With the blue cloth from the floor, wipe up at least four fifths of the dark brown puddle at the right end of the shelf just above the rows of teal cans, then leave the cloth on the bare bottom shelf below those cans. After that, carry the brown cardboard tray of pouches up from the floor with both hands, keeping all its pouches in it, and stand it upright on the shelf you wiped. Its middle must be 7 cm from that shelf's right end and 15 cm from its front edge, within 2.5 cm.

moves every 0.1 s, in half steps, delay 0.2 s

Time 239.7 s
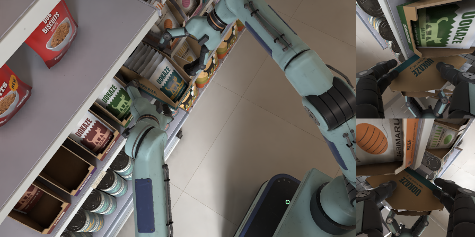C570 R493730379433570477573560468092t500441677i515555678m485556678e584676319 L473731345490570570440439552094t500561676i515445678m485444678e490704210

R578534460505500507500e555456451 L567536448505502507500e507474428
R584536459505500505500 L574536445505502507500e517466430
R585538455505500505500 L574538443503500506500e525462435
R579538452505500505500 L575538451503502506500e529462449
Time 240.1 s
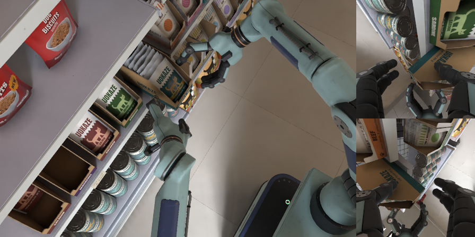C570 R509738371428567480570565470090t500443677i515555678m485556678e597667308 L487738334486567573444434550090t500557676i515445678m485445678e492698195

R565538448503500504500 L572536471503502504500e528468473
R540534445501500504500 L563534496502502502500e520478505
R503526446 L547526526e505492537
R475518456 L525516542e495504550
